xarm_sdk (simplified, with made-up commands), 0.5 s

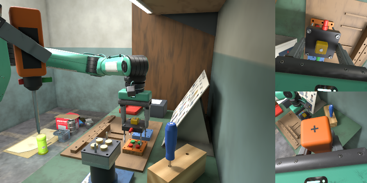R 537 -242 374, 59 52 -62, 66 -75 0, 42. L 677 60 115, 0 1 -100, -98 21 0, 76. Base. Camera 736 -549 387, -8 97 -24, 100 8 1
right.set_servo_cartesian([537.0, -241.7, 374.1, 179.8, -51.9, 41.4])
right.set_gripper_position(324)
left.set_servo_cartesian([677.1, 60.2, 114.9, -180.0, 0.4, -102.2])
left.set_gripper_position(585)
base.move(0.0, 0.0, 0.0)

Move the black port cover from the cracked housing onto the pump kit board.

right.set_servo_cartesian([536.3, -241.3, 375.2, 179.7, -51.9, 41.4])
right.set_gripper_position(247)
left.set_servo_cartesian([661.5, 111.8, 179.8, -180.0, 0.4, -102.3])
left.set_gripper_position(507)
